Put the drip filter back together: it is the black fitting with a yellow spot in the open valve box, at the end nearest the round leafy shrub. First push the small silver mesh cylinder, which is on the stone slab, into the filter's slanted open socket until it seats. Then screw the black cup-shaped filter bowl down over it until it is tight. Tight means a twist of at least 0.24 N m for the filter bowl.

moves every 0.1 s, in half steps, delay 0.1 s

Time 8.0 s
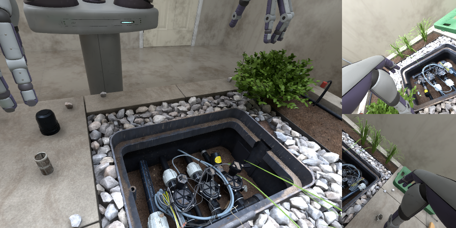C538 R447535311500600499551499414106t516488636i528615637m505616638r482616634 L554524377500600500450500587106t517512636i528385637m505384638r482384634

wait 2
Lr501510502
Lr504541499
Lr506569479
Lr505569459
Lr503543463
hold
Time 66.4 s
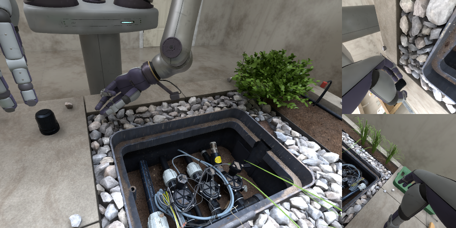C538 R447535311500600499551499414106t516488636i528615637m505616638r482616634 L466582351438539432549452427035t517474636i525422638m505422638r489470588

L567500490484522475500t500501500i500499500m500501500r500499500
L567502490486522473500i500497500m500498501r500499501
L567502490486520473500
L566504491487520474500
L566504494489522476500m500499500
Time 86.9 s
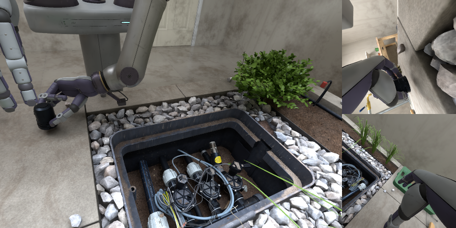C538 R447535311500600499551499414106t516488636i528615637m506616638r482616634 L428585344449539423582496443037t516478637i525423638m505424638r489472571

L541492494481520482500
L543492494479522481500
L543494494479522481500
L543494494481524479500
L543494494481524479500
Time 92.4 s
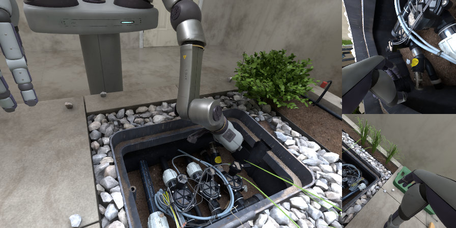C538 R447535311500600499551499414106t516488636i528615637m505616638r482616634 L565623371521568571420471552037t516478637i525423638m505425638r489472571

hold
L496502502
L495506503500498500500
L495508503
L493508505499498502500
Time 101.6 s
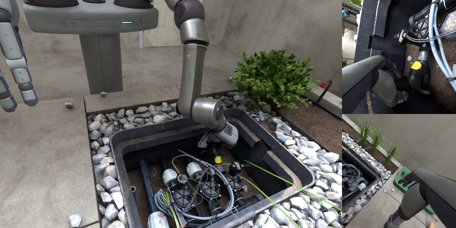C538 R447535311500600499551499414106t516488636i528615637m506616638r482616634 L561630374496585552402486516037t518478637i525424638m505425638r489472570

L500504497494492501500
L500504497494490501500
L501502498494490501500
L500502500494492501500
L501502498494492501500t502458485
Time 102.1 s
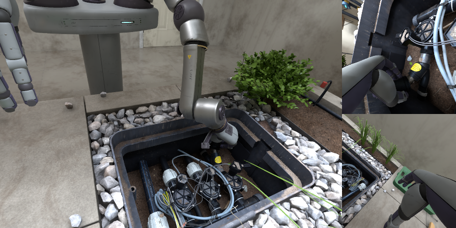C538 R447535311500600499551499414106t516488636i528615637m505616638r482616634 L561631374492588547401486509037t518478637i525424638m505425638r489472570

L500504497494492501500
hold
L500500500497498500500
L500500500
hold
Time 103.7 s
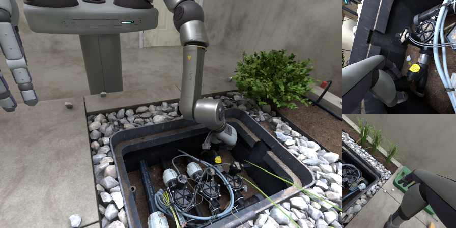C538 R447535311500600499551499414106t516488636i528615637m506616638r482616634 L560632373490589545401486506037t516477637i525423638m505424638r489472570

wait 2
L493510505
L492512507
L491514505
L489516507
L489516507
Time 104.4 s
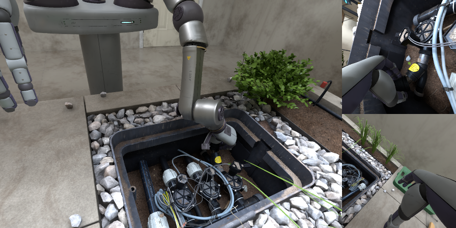C538 R447535311500600499551499414106t516488636i528615637m505616638r482616634 L560632373490589545401486506037t515477637i525423638m506424638r489472570

L488518508
L487520507
L485522509
hold
hold
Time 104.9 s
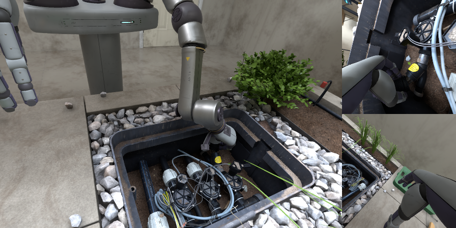C538 R447535311500600499551499414106t516488636i528615637m506616638r482616634 L560633373491589544401487506037t515477636i525423638m506424638r489472570

Lm500521491
L487522507
L487524507
L487524507
L487522507
L488522506
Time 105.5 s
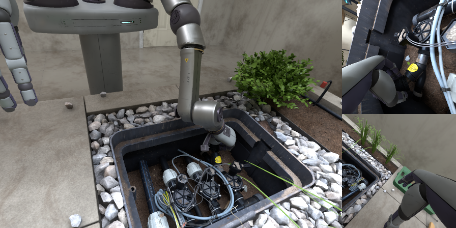C538 R447535311500600499551499414106t516488636i528615637m506616638r482616634 L559633373491589545401487506037t516477636i525423638m506424638r489472570

hold
hold
L491516505498500503500
L493512505498498503500
L498508503498496503500
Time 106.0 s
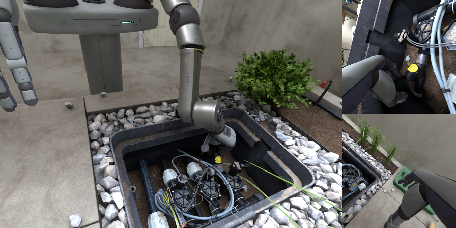C538 R447535311500600499551499414106t516488636i528615637m505616638r482616634 L559633373490589544401487504037t516477636i525423638m506424638r489472570

L500504503498496503500
L502500501496496502500
L503498502
L502498501499498502500
L502500501499498502500
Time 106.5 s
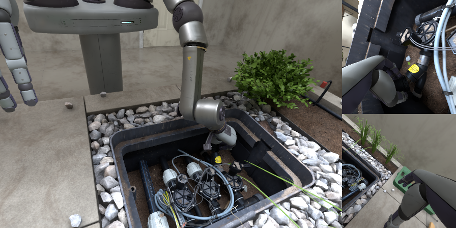C538 R447535311500600499551499414106t516488636i528615637m506616638r482616634 L560633373488590542401486502037t516478637i525423638m506425638r489472570

hold
hold
L502500501499498502500
L503500500495486506500
L503502500488476511500
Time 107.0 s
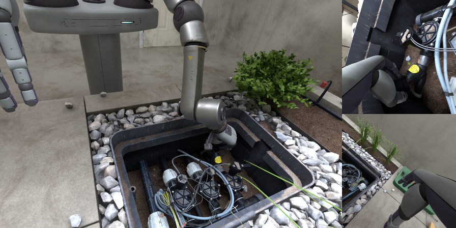C538 R447535311500600499551499414106t516488636i528615637m505616638r482616634 L560633372484591539401484498037t515478637i525424638m506425637r489472570

L503504500486474512500t506457485i498522494m500519492
L500504500486476512500
L500500500501502498500t510456484i498519494m500517493
hold
L498500499503504500500
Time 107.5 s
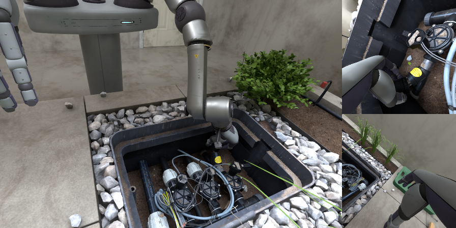C538 R447535311500600499551499414106t516488636i528615637m505616638r482616634 L560633372479592534402481491037t513480637i524426638m505426636r489472570

hold
hold
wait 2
L497500500500500503500t511455484m500517494
L497502500502502504500
L497504500499500504500
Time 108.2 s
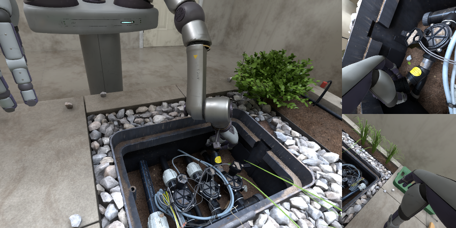C538 R447535311500600499551499414106t516488636i528615637m505616638r482616634 L560633372478591534402480492037t513479637i525426638m506426637r489472570

L497504500496494505500
L497504500493490505500
L497504500492488507500
L497506500492486507500
L497506500492486507500t512455484m500517494
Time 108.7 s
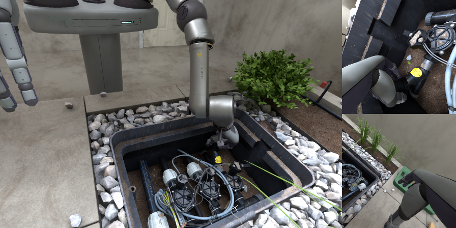C538 R447535311500600499551499414106t516488636i528615637m505616638r482616634 L560633372473592528404476486037t512479637i524427638m505426636r489472570

L500500500500502500500
L498500499504506498500t514455483
hold
hold
hold
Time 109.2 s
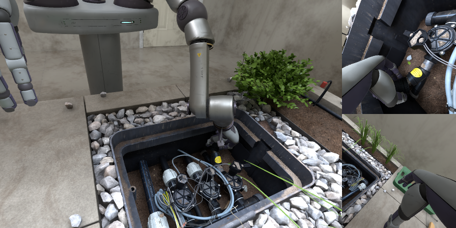C538 R447535311500600499551499414106t516488636i528615637m506616638r482616634 L560633372474592529404477487037t513479637i524426638m505426637r489472570

hold
hold
L501502498502498504500t513455483
L498504499503498505500
L496502499502498504500
L494502501500498503500
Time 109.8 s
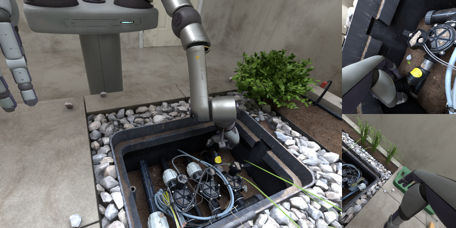C538 R447535311500600499551499414106t516488636i528615637m505616638r482616634 L560633372472591531404475486037t514479637i524426638m505426637r489472570

hold
hold
L497504500501500498500
L496504499501504493500
L494504498500508490500
L493506497499510492500
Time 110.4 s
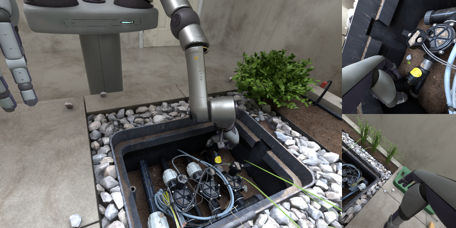C538 R447535311500600499551499414106t516488636i528615637m505616638r482616634 L560633372476591532403478489037t515479637i525426638m505425637r489472570

L494506495499510492500
L494506495500510490500
L495508493500510490500
L493508492500510490500
L495508491499512489500t502458485i498522493m500519492
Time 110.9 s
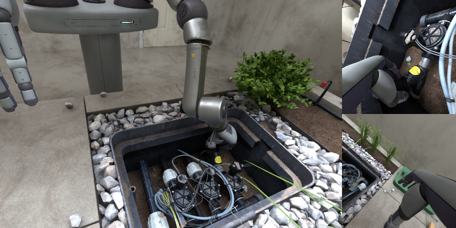C538 R447535311500600499551499414106t516488636i528615637m505616638r482616634 L560633372486593535401486497037t519478637i525425638m505425638r489472570

L495510491496512489500
L496510489496510492500
hold
hold
hold
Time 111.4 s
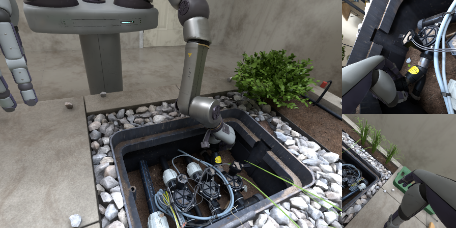C538 R447535311500600499551499414106t516488636i528615637m506616638r482616634 L559633372493593535400492502037t518477636i525424638m506424638r489472570

hold
L498512493497502500500
L499514492498500503500
L499514492498498503500
L498514493498498503500
L498516493498500503500
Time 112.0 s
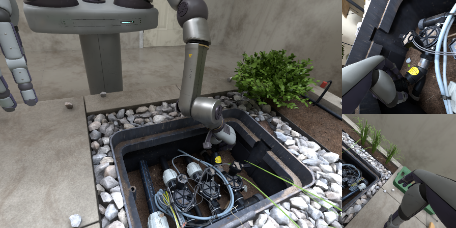C538 R447535311500600499551499414106t516488636i528615637m505616638r482616634 L560633371490593534401490499037t516478636i525425638m505425638r489472570

L496518492498500503500
L496518492498500503500
hold
hold
L494516495
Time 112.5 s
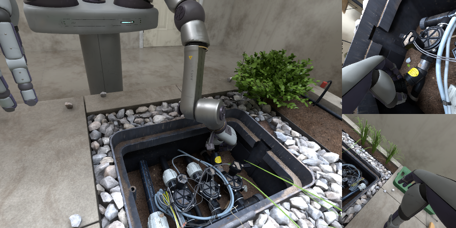C538 R447535311500600499551499414106t516488636i528615637m506616638r482616634 L560634371487593533401488496037t512479636i525426638m505424638r489472570

hold
hold
L497506500499502502500
L500500503t507467491i499516495m500515493
L500500503t502489498i500505499m500506498
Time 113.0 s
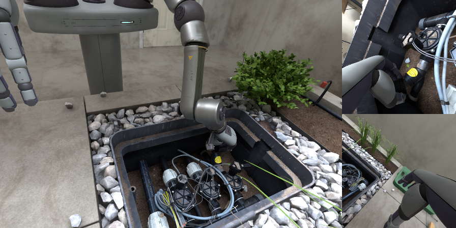C538 R447535311500600499551499414106t516488636i528615637m506616638r482616634 L560634370487594533401487497037t511478636i525426638m505424638r489472570

Lt499500500i500499500m500499500
Lt498501500i500499500
R500500500 L500500500t499501500i500498500m500498500
Lt499501500i500498500m500498500
Lt500503500i501494500m500495500r500500503
Lt503507500i501490500m500491500r500499510
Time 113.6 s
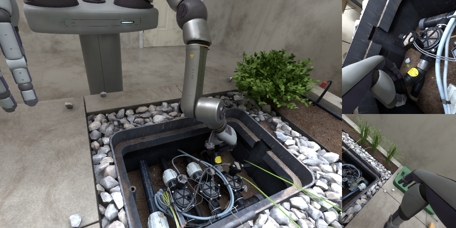C538 R447535311500600499551499414106t516488636i528615637m506616638r482616634 L560634371487594533401487497044t511482636i525422638m506421638r489472570

Lt504505500r500499512
Lt504501500m500496499r500499511
Lr500498508
Lt502498500r500498506
L500500500
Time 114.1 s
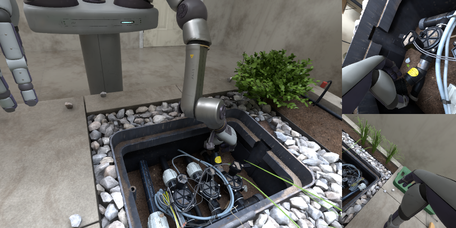C538 R447535311500600499551499414106t516488636i528615637m505616638r482616634 L560634371487594533401487498056t515486636i526413638m505413638r489471585

L498502506504504501500
L498504512509508502500t500499500r500499502
L498506516
L495508519502502501500
Lr500499503
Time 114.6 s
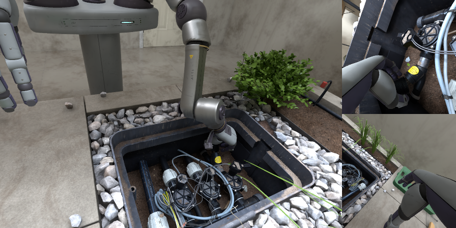C538 R447535311500600499551499414106t516488636i528615637m505616638r482616634 L560633373488592537401487501055t516485636i526413638m506413638r489469586

Lt500497500i500503500m500502500r500500503
L495510509t500495500i500505500m500505500r500500502
hold
Lt500496500i500505500m500505500
Lt500501500i500505500m500504500
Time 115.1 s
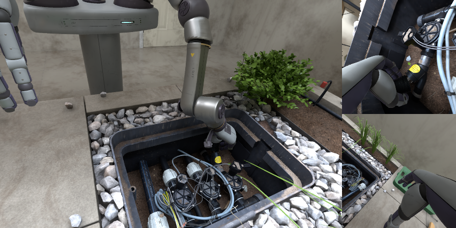C538 R447535311500600499551499414106t516488636i528615637m506616638r482616634 L560633373488592538401486502047t517481637i525417638m506418638r489469586

Li499505500m500504500
Li500505500m500504500
Li499505500m500504500
Li500501500m500504500
Lm500504500
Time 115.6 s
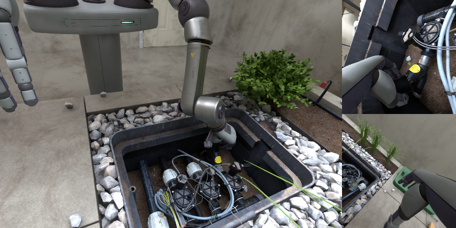C538 R447535311500600499551499414106t516488636i528615637m506616638r482616634 L560633373488592538401486502042t517483637i525423638m505425638r489469586

Lt500498500i500502499m500499500
Lt501483498i499510498m500507498r500501500
Lt502468492i499518495m500514494r500501496
Lt504458487i498523493m500520491r500501495
Lr500501495
Lt503459486i498524492m500520491r500501495
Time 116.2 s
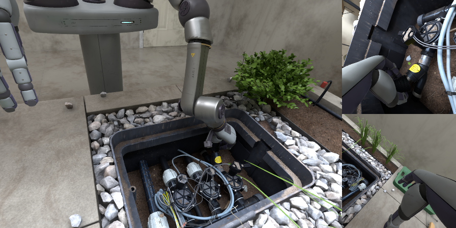C538 R447535311500600499551499414106t516488636i528615637m505616638r482616634 L560634373488592537401486502037t517479636i525425638m506426637r489470581

Lr500501495
Lr500501495
Lr500501495
hold
L499504502m500519492r500501496
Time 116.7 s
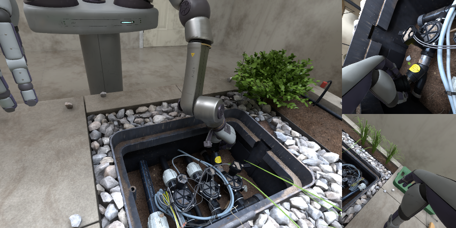C538 R447535311500600499551499414106t516488636i528615637m505616638r482616634 L560634374488592537401487501036t517478637i525425638m506426637r489471573

L500502500499502502500
L502500497
L504500495499498502500
L505500494
L505498491497498500500
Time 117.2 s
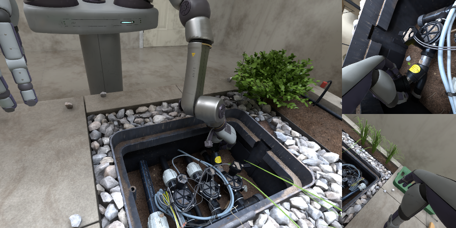C538 R447535311500600499551499414106t516488636i528615637m505616638r482616634 L560634373487592536401486501036t516480637i524427638m505428637r489472571

L505498491i498521493
L506498489494498501500
L506498487
L506498487496498499500
L505498484
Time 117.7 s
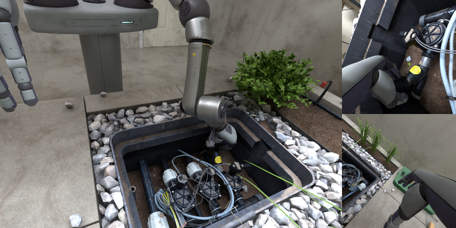C538 R447535311500600499551499414106t516488636i528615637m505616638r482616634 L560634373486593534401486498036t515481637i524428638m505428637r489472571

L505498484494500501500
L505496484
hold
hold
L507496482496500499500
hold
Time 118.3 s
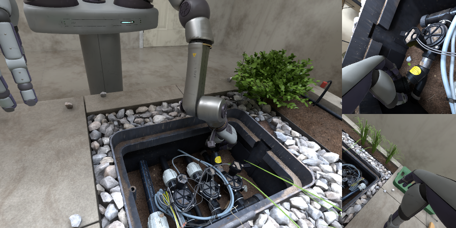C538 R447535311500600499551499414106t516488636i528615637m505616638r482616634 L560634373485593534401485497037t514481637i524428637m505429637r489472571

L508494481497500498500
L509494479495498496500
L509492479
L510492478494498498500
hold
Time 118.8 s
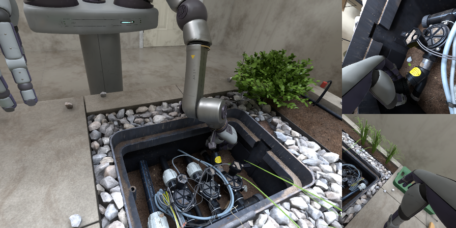C538 R447535311500600499551499414106t516488636i528615637m506616638r482616634 L561634372486593533401487494037t510482636i524429637m505429637r489472571

L509490479
hold
hold
L502494491497502500500
L496498502t508466492i499514495m500512494
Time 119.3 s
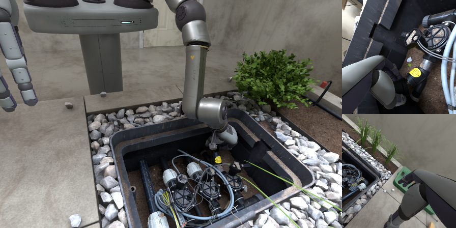C538 R447535311500600499551499414106t516488636i528615637m505616638r482616634 L561634372485593533401487494037t510482636i524429637m506429637r489472571

L496498502499502502500t502488499i500505499m500504499
Lt498502500i500501500m500501500
L498500499t498503500i500501500m500500499
Lt499503499i500500499m500500499
R500500500 Lt499503499i500499499m500499499
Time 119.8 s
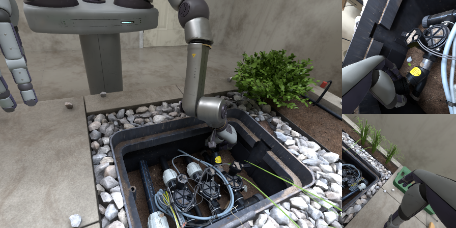C538 R447535311500600499551499414106t516488636i528615637m506616638r482616634 L560634372485594532401486495042t510485636i524426638m506426637r489472571

Lt501504500i501494500m500494500r500500503
Lt504505500i501486500m500486500r500499509
Lt505501501i501486500m500486501r500499510
L500500500t505498501i501492500m500492501r500498510
L500498500501500498500r500499504
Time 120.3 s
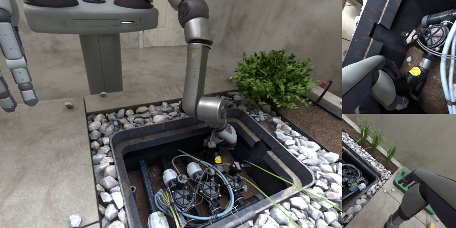C538 R447535311500600499551499414106t516488636i528615637m506616638r482616634 L560634372485593532401486495060t514488637i526412638m506412637r489471580

L502482491507504498500t502497500r500499505
L502464481512510497500r500498506
L498456478517516495500r500499506
L492460481518518497500
L491464483512512497500
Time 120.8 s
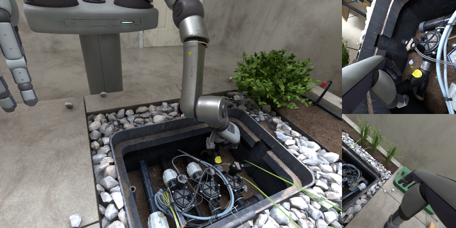C538 R447535311500600499551499414106t516488636i528615637m505616638r482616634 L560625369492589544401489504057t516485637i526412638m506412638r489469588

L494468485
L496482492
hold
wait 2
Li500499500
Lt500506502i501492502m500496501r500498506
